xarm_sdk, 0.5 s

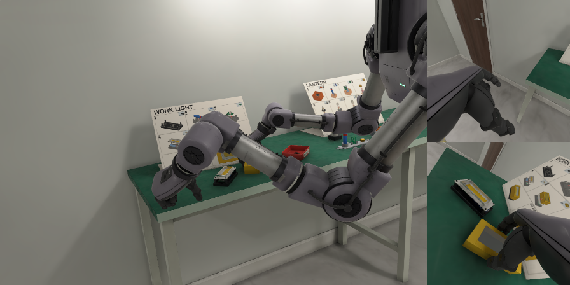R 483 -442 26, 0 0 -100, 100 1 0, 52, tips 14 12 125, 23 78 126, 5 78 125, -11 40 59, -27 39 54. L 607 134 143, -3 -51 -86, -100 -3 5, 58, tips 15 3 124, 25 -95 126, 5 -44 74, -11 -40 66, -27 -38 59. Base. Camera 337 881 493, 21 -94 -27, -98 -19 -10
right.set_servo_cartesian([483.0, -442.3, 25.7, -180.0, 0.2, 90.6])
right.set_gripper_position(457)
right.move_thumb(14.1, 11.6, 124.6)
right.move_index(23.3, 78.0, 125.6)
right.move_middle(5.0, 78.4, 124.8)
right.move_ring(-11.5, 40.3, 59.2)
right.move_little(-27.4, 38.6, 53.8)
left.set_servo_cartesian([606.9, 134.4, 143.1, 176.7, -30.7, -86.7])
left.set_gripper_position(510)
left.move_thumb(14.6, 3.1, 124.0)
left.move_index(24.9, -95.5, 125.7)
left.move_middle(5.0, -43.6, 73.9)
left.move_ring(-11.3, -40.0, 65.7)
left.move_little(-27.1, -37.7, 59.3)
base.move(0.0, 0.0, 0.0)

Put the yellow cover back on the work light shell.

right.set_servo_cartesian([483.0, -442.3, 38.2, -180.0, 0.2, 90.6])
right.set_gripper_position(329)
right.move_thumb(18.7, 52.6, 113.4)
right.move_index(21.3, 55.6, 120.5)
right.move_middle(5.0, 57.9, 118.9)
right.move_ring(-11.5, 41.9, 56.1)
right.move_little(-27.4, 39.8, 51.4)
left.set_gripper_position(512)
left.move_index(24.7, -95.4, 125.7)
left.move_middle(5.0, -43.6, 74.0)
left.move_ring(-11.5, -40.2, 65.7)
left.move_little(-27.3, -37.8, 59.5)
base.move(-0.2, 0.0, 0.0)
